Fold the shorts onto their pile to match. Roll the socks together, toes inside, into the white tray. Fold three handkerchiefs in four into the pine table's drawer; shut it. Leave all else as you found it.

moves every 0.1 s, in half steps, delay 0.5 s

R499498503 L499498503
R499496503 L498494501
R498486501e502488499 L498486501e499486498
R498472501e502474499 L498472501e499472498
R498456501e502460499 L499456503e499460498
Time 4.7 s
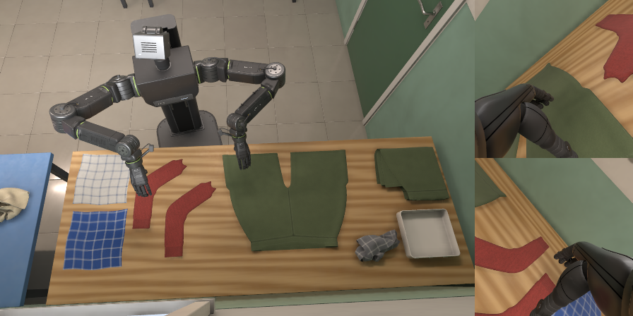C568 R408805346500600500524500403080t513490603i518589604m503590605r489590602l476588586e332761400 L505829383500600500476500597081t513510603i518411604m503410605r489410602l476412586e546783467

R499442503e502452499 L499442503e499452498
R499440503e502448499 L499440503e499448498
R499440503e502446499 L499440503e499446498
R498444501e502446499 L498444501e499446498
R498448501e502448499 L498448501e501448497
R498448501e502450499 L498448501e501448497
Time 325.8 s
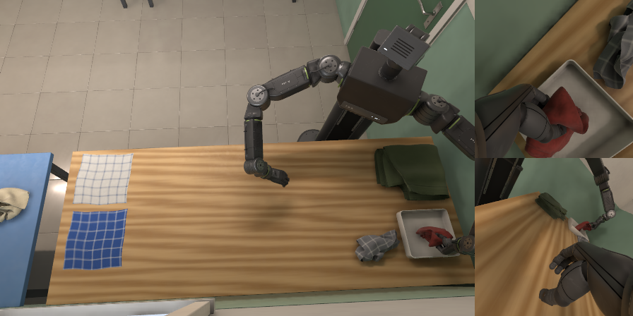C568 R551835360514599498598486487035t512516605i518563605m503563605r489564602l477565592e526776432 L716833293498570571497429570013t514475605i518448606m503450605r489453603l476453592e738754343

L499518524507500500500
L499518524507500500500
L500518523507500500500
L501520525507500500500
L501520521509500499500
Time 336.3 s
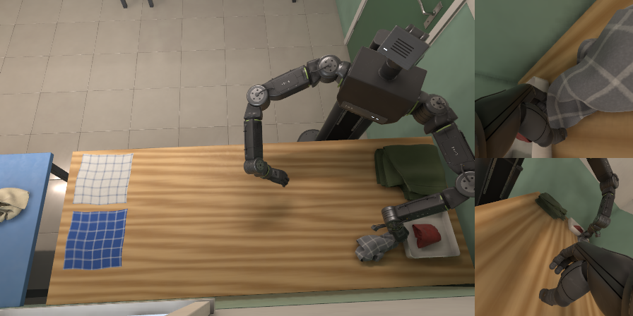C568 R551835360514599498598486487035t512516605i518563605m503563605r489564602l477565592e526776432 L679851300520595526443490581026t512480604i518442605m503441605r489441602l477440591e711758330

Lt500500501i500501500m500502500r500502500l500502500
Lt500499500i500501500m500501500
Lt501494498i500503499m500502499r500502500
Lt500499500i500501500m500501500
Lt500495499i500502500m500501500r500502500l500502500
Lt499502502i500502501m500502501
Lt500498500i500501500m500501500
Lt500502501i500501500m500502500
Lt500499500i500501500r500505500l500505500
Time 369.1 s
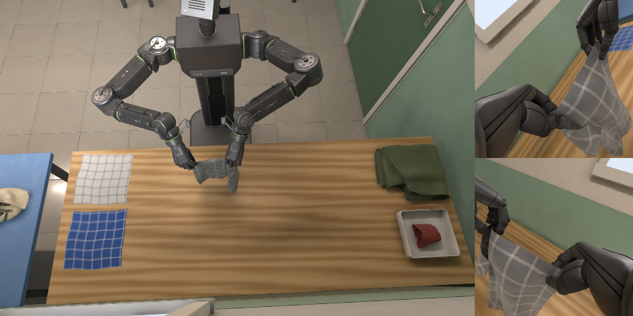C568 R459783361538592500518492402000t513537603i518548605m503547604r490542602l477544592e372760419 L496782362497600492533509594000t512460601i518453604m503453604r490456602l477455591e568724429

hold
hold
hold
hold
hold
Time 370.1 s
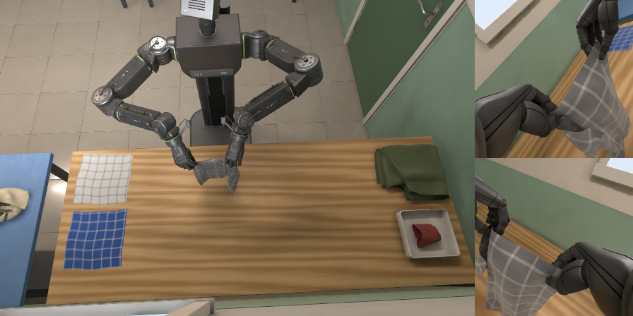C568 R459783361538592500518492402000t513537603i518548605m503547604r490542602l477544592e372760419 L496782362497600492533509594000t512460601i518453604m503453604r490456602l477455591e568724429

hold
hold
hold
hold
hold
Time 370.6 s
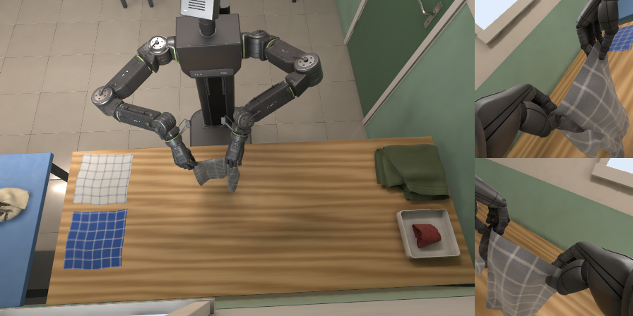C568 R459783361538592500518492402000t513537603i518548605m503547604r490542602l477544592e372760419 L496782362497600492533509594000t512460601i518453604m503453604r490456602l477455591e568724429

hold
hold
hold
hold
hold
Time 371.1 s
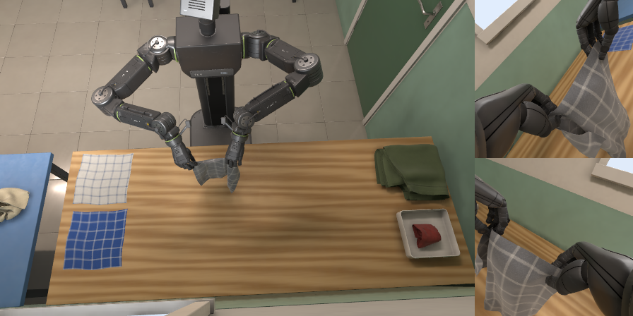C568 R459783361538592500518492402000t513537603i518548605m503547604r490542602l477544592e372760419 L496782362497600492533509594000t512460601i518453604m503453604r490456602l477455591e568724429

R506490501499500506500 L502502503502500508500
R511482503498502508500 L504508502508498516500
R517474501497502514500e524472478 L506514501511496526500
R520472502498504515500 L504516500513496532500e525532503
R523468502497502518500 L504520500515494535500
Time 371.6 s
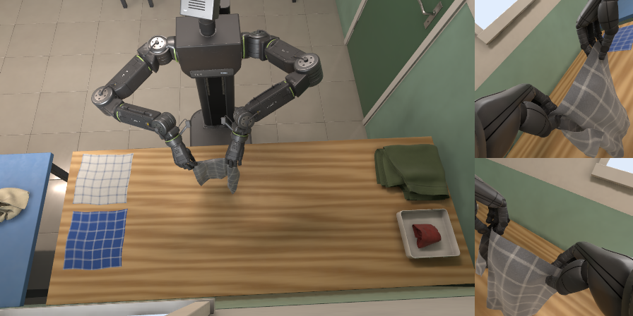C568 R459783361538592500518492402000t513537603i518548605m503547604r490542602l477544592e372760419 L496782362497600492533509594000t512460601i518453604m503453604r490456602l477455591e568724429

R523464502495504519500e533450477 L504518500515494540500
R523466502496504521500e536450478 L504524502516494542500
R523466502495504522500e543442478 L503522501516494542500
R523466502495504522500e545438482 L500524500516492542500
R524464504495506522500e547432485 L496524500516492542500
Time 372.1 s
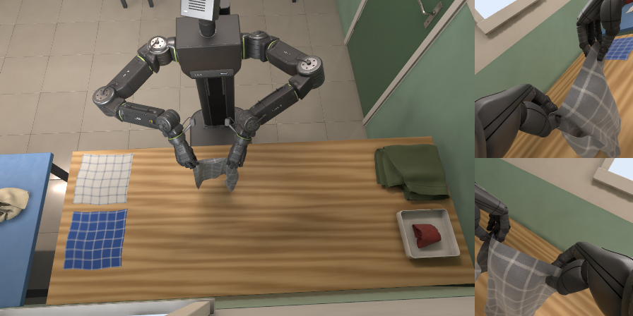C568 R462778360530595497517492402000t513537603i518548605m503547604r490542602l477544592e377754416 L496785362480598499530507595000t512460602i518453604m503453604r490456602l477455591e572730429

R521464504496506521500e548430489 L491526501515490543500
R519468505498506523500e547434492 L488526503515490543500
R514476503498506520500e542444495 L489522502513492537500
R509484504498504515500e532456499 L494516501512494530500
L498510501505496520500t502498499i500504499m501501500r500498500l500498500
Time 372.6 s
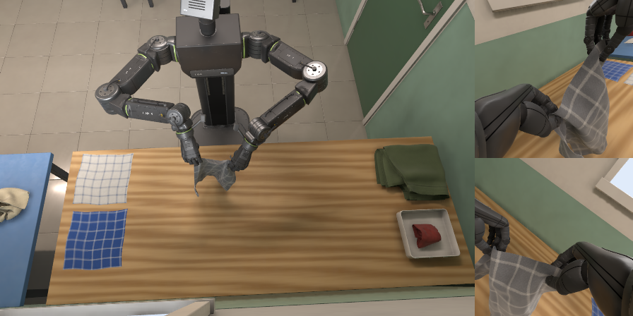C568 R467771360515599493515491402000t513537603i518548605m503547604r490542602l477544592e385742412 L496789362451587508523504597000t512460602i518453604m503453604r490456602l477455591e578739431

L502506503503498512500t501506502i500499500m501498501r500495500l500495501
L504502502t501514503i500494501m500493501r500492500l500490500
L505502504500500504500t500512503i500496501m500496501l500494500
R499498503 L507500503500500504500t500514502i500492501m500492501r500491500l500493500
L509502504501500506500t500505500i500498500m500498500r500497500l500497500
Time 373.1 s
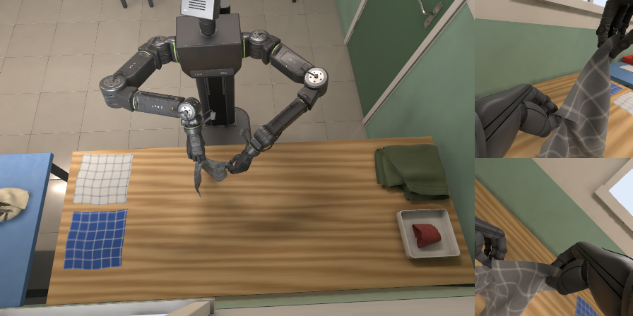C568 R469767361502600492513492401000t513537603i518548605m503547604r490542602l477544592e392732411 L493793362432572512518500598000t512460602i518453604m503453604r490456602l477455591e580747431

L512504504502498508500t500507500i500494500m500494500r500493500l500493500
L518506506502496511500l500494500
L531514509502494518500i500496500m500496500
L545520512502492522500
L563526515501490525500
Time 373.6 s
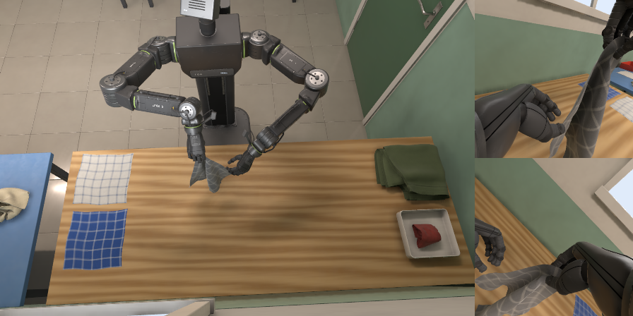C568 R469767361502600491513491401000t513537603i518548605m503547604r490542602l477544592e393730411 L495794362428568512517500599016t512475605i518446606m504446606r489446602l477446592e581750432

L574530518502488527500
L577532518503488524500
L574532518503490524500
L562526516503492520500
L549522514501494516500
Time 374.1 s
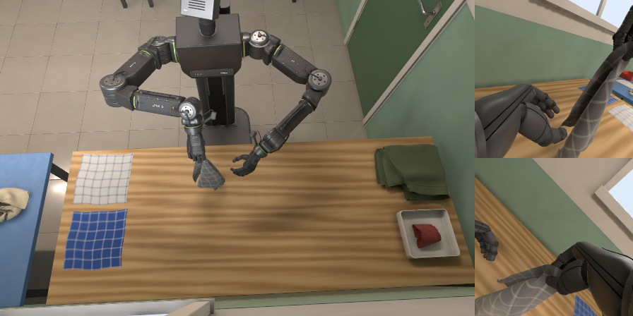C568 R469767361502600492513491401000t513537603i518548605m503547604r490542602l477544592e393730411 L502797363419558510513501599026t512480605i518442605m503441605r489441602l477439592e587759439

L531512509501496509500
hold
hold
hold
hold
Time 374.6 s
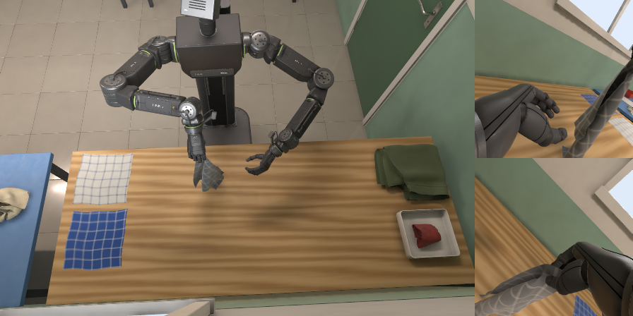C568 R469767361502600491513491401000t513537603i518548605m503547604r490542602l477544592e393730411 L516803366410544505506500600026t512480605i518442605m503441605r489441602l477439592e593772452

hold
hold
R496500505 L495498503
hold
hold
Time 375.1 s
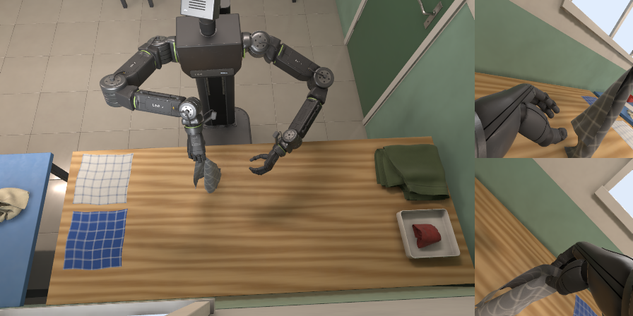C568 R469767361502600492513491401000t513537603i518548605m503547604r490542602l477544592e393730411 L518803366410542504505500600026t512480605i518442605m503441605r489441602l477439592e593773453

R497498502 L497498502
hold
hold
hold
hold
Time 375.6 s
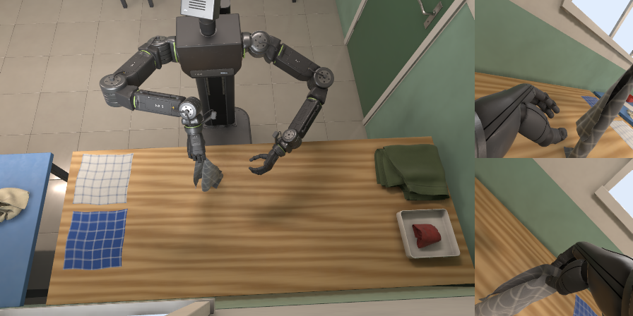C568 R469767361502600491513491401000t513537603i518548605m503547604r490542602l477544592e392730411 L518803367410542504505500600026t512480605i518442605m503441605r489441602l477439592e593773453

hold
hold
hold
hold
hold
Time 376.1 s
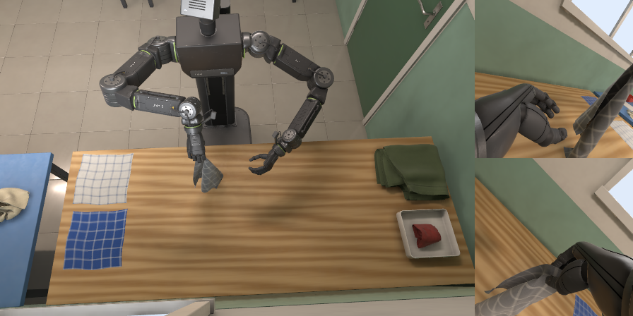C568 R469767361501600492513491401000t513537603i518548605m503547604r490542602l477544592e392730411 L518803366410542504505500600026t512480605i518442605m503441605r489441602l477439592e593773453

hold
hold
hold
hold
hold
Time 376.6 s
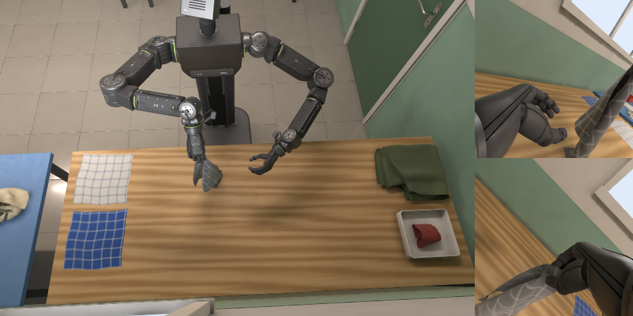C568 R469767361501600491513491401000t513537603i518548605m503547604r490542602l477544592e392730411 L518803366410542504505500600026t512480605i518442605m503441605r489441602l477439592e593773453

hold
hold
hold
hold
hold
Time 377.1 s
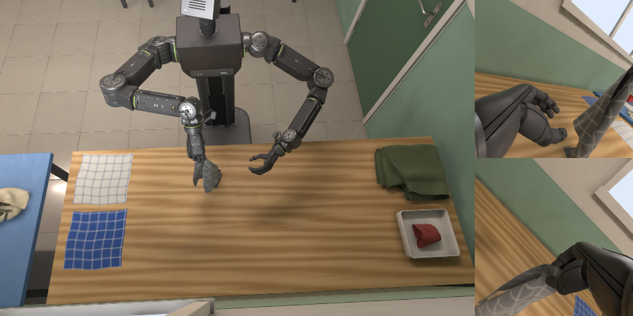C568 R469767361501600491513491401000t513537603i518548605m503547604r490542602l477544592e392730411 L518803366410542504505500600026t512480605i518442605m503441605r489441602l477439592e593773453

hold
hold
hold
hold
hold
hold
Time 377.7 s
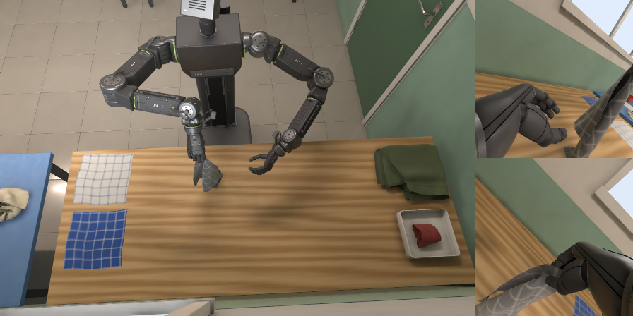C568 R469767361501600491513491401000t513537603i518548605m503547604r490542602l477544592e392730411 L518803366410542504505500600026t512480605i518442605m503441605r489441602l477439592e593773453

hold
hold
hold
hold
hold
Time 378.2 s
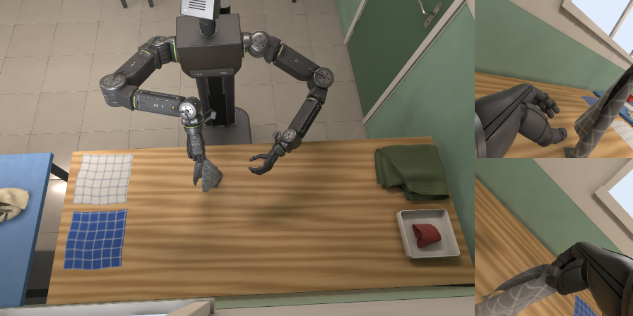C568 R469767361501600491513491401000t513537603i518548605m503547604r490542602l477544592e392730411 L518803366410542504505500600026t512480605i518442605m503441605r489441602l477439592e593773453

L491506508499492503500t500501500i500499500r500499500
L483516518499482506500m500499500l500499500
L475524527499472506500
L469528533498468508500t500501500i500499500r500499500
L465530535496464509500e501458483
L463532535496460512500m500499500l500499500
L462536533497456511500
